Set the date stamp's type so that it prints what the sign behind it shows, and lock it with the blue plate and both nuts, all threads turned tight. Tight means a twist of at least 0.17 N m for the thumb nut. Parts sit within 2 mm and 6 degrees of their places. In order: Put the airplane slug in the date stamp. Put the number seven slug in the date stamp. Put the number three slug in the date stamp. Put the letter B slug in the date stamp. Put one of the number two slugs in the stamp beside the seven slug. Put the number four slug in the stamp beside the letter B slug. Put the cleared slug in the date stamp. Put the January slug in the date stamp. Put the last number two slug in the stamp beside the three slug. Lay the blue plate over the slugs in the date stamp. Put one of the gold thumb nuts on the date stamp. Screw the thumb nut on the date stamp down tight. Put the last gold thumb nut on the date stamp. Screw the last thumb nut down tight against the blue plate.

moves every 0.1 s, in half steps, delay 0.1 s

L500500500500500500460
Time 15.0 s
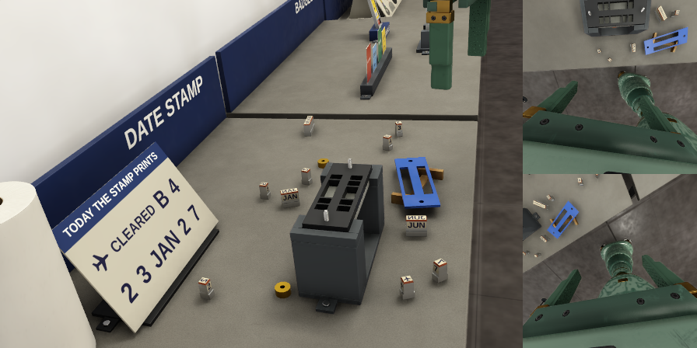C528 R611545493500600499559501581110e673500528 L554553404499600500559500581110e593524348

L498510499498490499460
L495524497498474496460
L490546493497450493460e492524497
L487568491497428490468e490532498
L484582489496416488500e491536496
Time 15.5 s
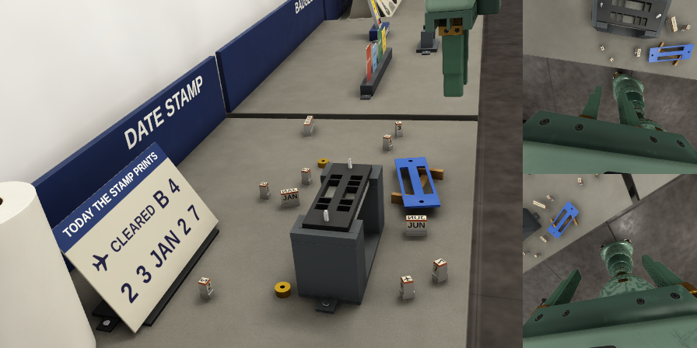C528 R610545493500600499559501581110e673500528 L551563402505600499527500596026e592528348

R503498500 L481584489498410489500e491540496
L481584492501410488500e498540489
L483586493504410488500e502538487
L481586492505408489500e504540483
L477584494507410490500e509538480
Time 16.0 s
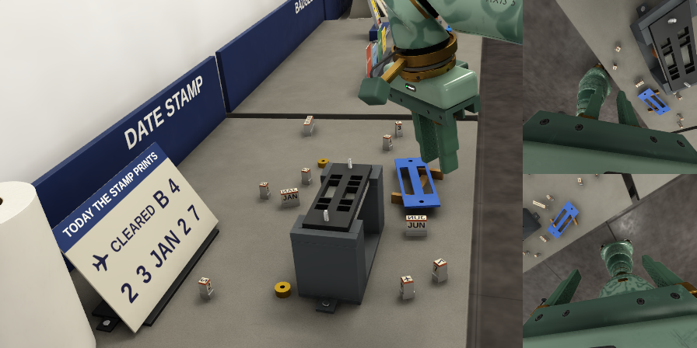C528 R611545493500600499559501581110e673501528 L546587400515599509445500583026e591538346

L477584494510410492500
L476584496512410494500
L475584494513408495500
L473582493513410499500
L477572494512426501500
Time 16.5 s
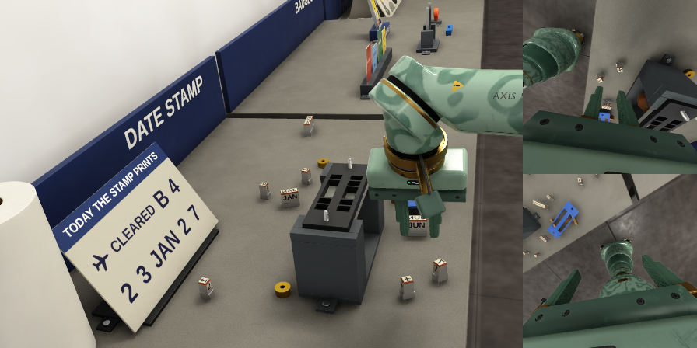C528 R611545493500600499559501581110e673500528 L538612398503595530400501506026e594547340

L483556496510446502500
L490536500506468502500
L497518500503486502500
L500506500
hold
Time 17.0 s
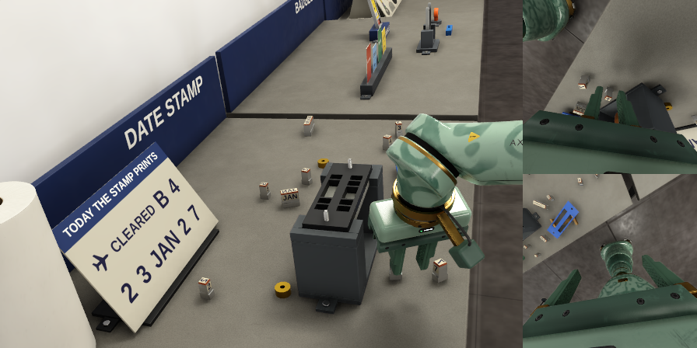C528 R611545493500600499559501581110e673500528 L536619398495594534401500485026e596549338

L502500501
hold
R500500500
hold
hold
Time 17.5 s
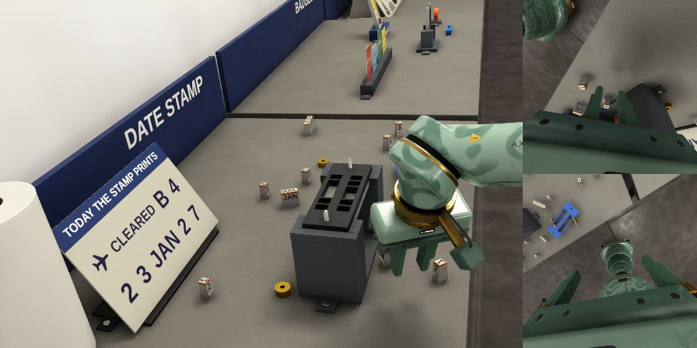C528 R610545493500600499559501581110e673500528 L536619398495594534401500485026e596549338

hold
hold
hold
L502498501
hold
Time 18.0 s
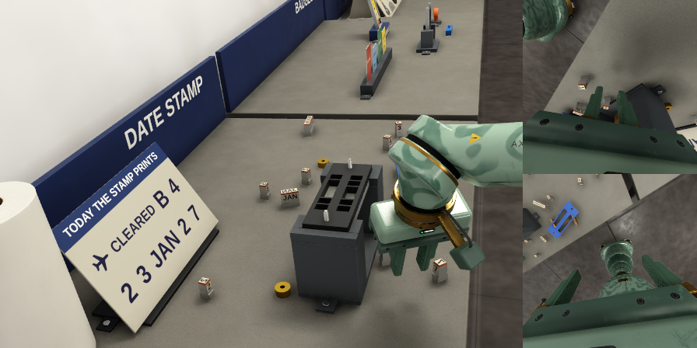C528 R610545493500600499559501581110e673500528 L536619398495594534401500485026e596549338

hold
L501496498
L501482498
L500464500
L500442500
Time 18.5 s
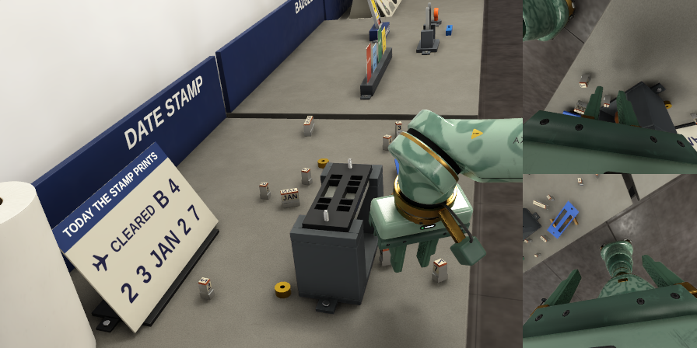C528 R610545493500600499559501581110e673500528 L536614398495594534401500486026e597549338

L500428500
L502438501
L502456501
L500478500
L500494500
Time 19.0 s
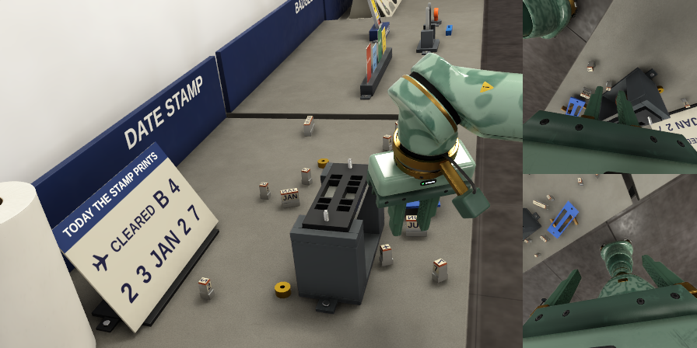C528 R610545493500600499559501581110e673500528 L536602398495594534401500485026e598548337

hold
hold
L502504504494516498506
L503508510488532499500
L504514515482552502500
L505520518476568503500
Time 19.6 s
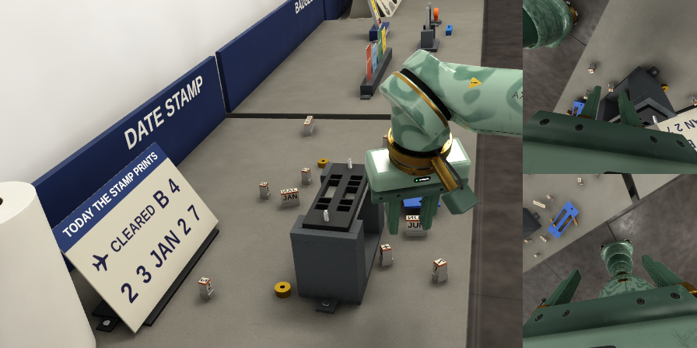C528 R610545493500600499559501581110e673500528 L537604400502596526400499508032e593546341

L503522520474578506500
L501522520473580510500
L499520519475578514500
L498520520479578519500e480494528
L495520521482580522500e489496519
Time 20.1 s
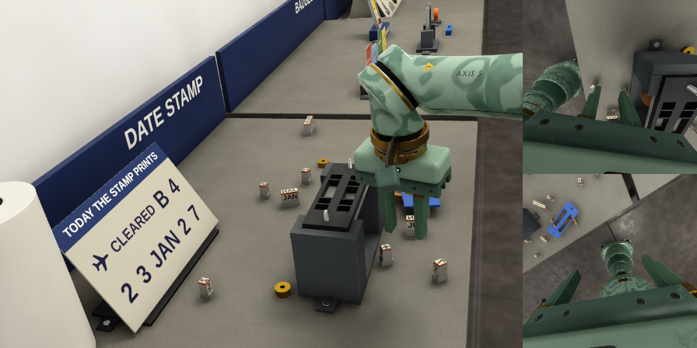C528 R610545493500600499559501581110e673500528 L537610405500600500432500573032e585543353

L493520524486580524500e494502513
L493520527489580526500
L494520530493580527500
L494518530498578528500
L494518530502572526500
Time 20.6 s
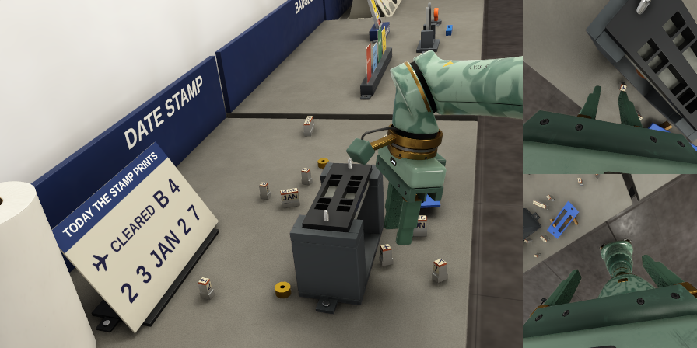C528 R610545493500600499559501581110e673500528 L535615412476597498494500600032e585545352

L497518525503556520500
L497516518502540514500
L500510507503520507500
L502506501
L502504501
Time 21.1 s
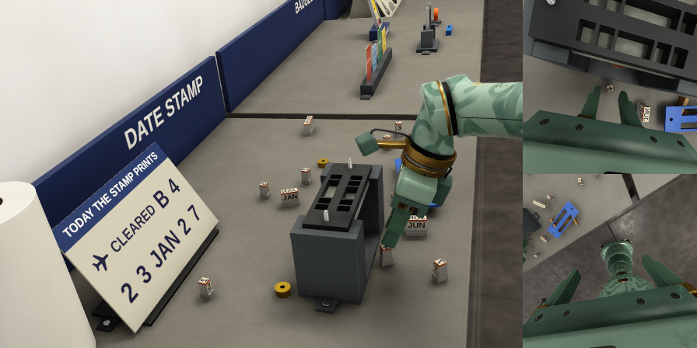C528 R610545493500600499559501581110e673500528 L534620417465593511532501595032e587548350

L500502500500500500500
hold
L501500498
hold
hold
L499512502502500501500
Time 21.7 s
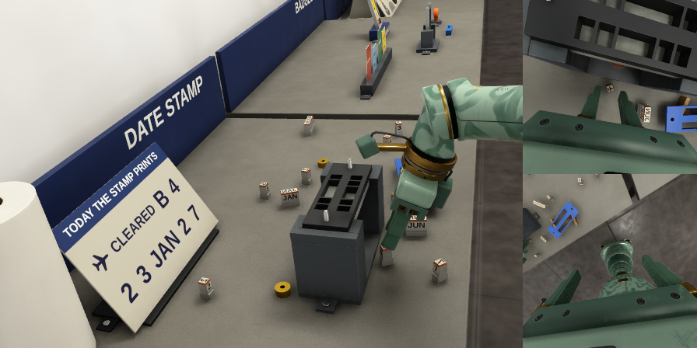C528 R610545493500600499559501581110e673500528 L534620417465593511532501595032e587548350

L497524505503500500500
L498526503
L500522500
L501514498
L500508500
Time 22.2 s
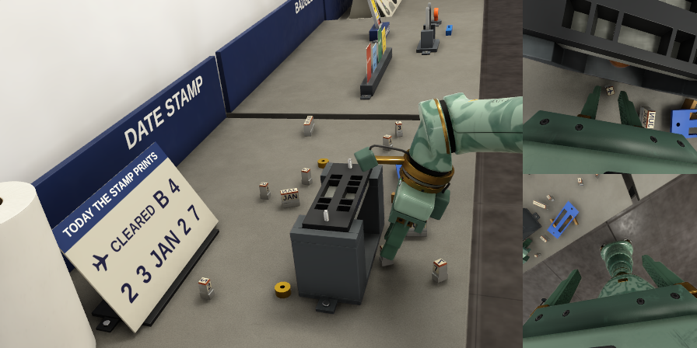C528 R610545493500600499559501581110e673500528 L533626417465593512532499595032e586550351

L500504500
hold
hold
L503500500502500501475
hold
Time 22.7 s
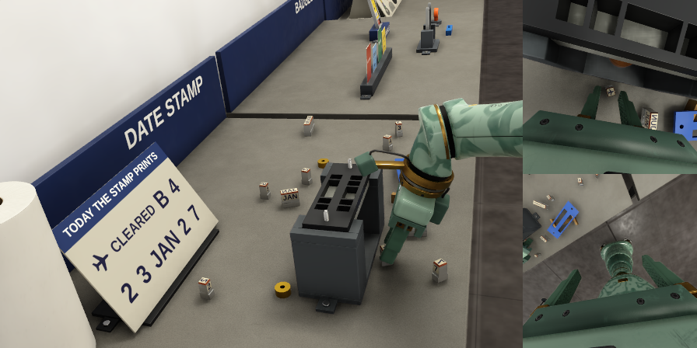C528 R610545493500600499559501581110e673500528 L533627417465593513532499595023e586550351

hold
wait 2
L500498500
hold
hold
L500478500
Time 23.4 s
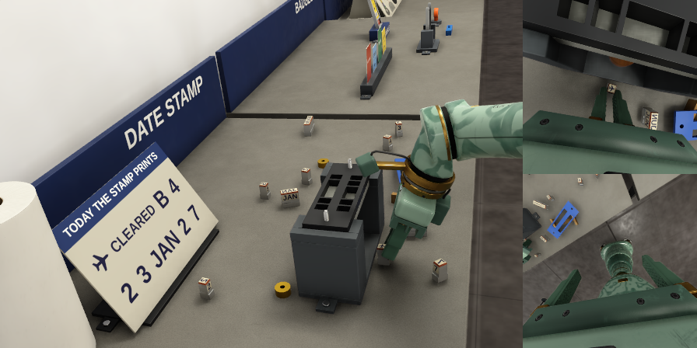C528 R610545493500600499559501581110e673500528 L533627417465593513532499595012e586550351

L500452500
L502424501e506474487
L502400501e510474490
L502388501e508478489
L500386500e506478495
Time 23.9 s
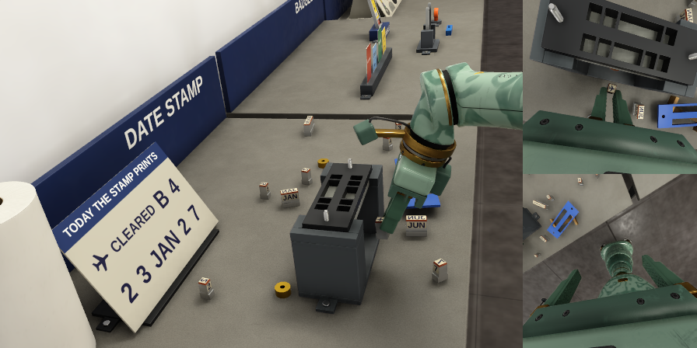C528 R610545493500600499559501581110e673500528 L533605418465593513532499595012e588545348

L500398497e506480499
L503418492e505484496
L508458479e512496486
L511504464
L516548450
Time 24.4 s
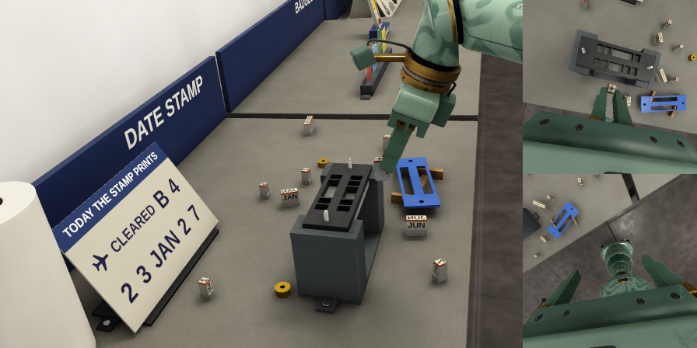C528 R610545493500600499559501581110e673500528 L534589414465593513532499595012e591543344

L517576441
L519590438
L519592438
L518592439
L519588445
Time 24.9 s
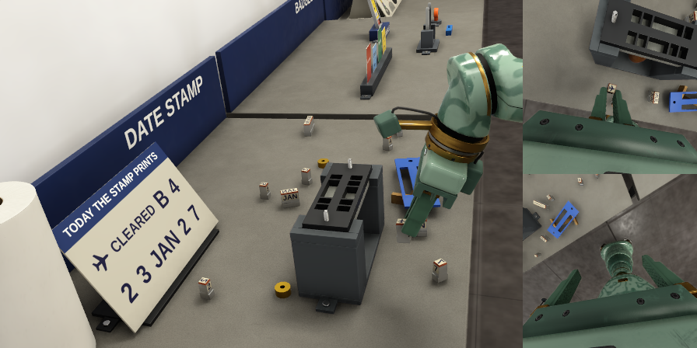C528 R610545493500600499559501581110e673500528 L538611398465593513532499595012e602551333

L513570460
L508548479
L504530491
L502518497
L501512498
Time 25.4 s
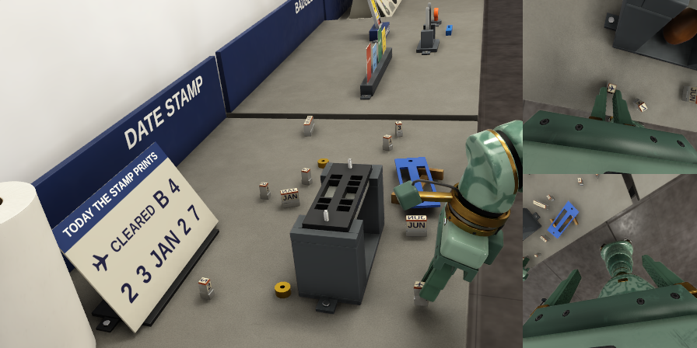C528 R610545493500600499559501581110e673500528 L541626391465593513532499595012e605553331

L500508500
L500504500
hold
hold
L500502500498500499512
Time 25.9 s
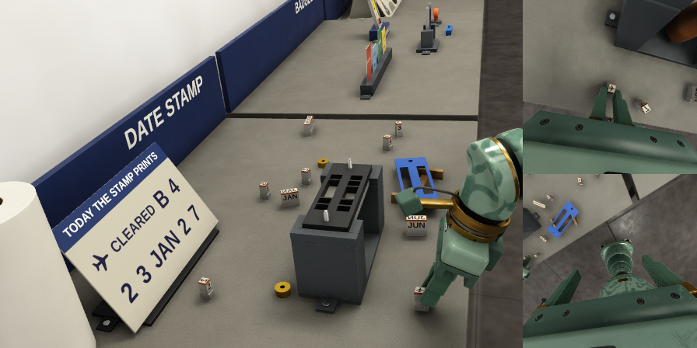C528 R611545493500600499559501581110e673500528 L541627391464593513532499595012e605552331

hold
hold
hold
L502496501
L502480501
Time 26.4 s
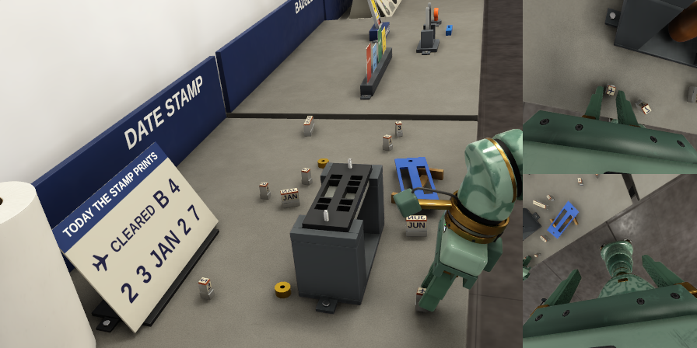C528 R611545493500600499559501581110e673500528 L541627391465593512532500595024e604552332

L502460501501504498500
L502442501499516494500
L500440503495532489500
L499464504490552483500
L499492504485568480500
